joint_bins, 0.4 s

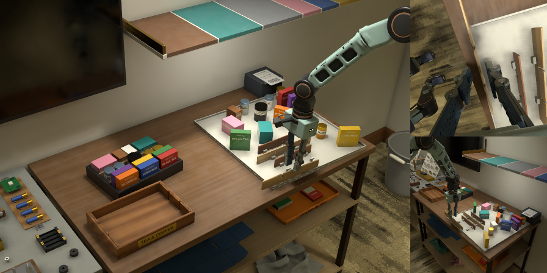R joints -1 50 16 94 -16 37 -64, 548 129 81, 1 4 -100, 100 -4 0, 28. Torso joints 373. Base. Camera -432 1237 1163, 66 -50 -56, -59 -81 3

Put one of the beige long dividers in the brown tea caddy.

125 139 125 125 125 120 130 52 128 128 128 128
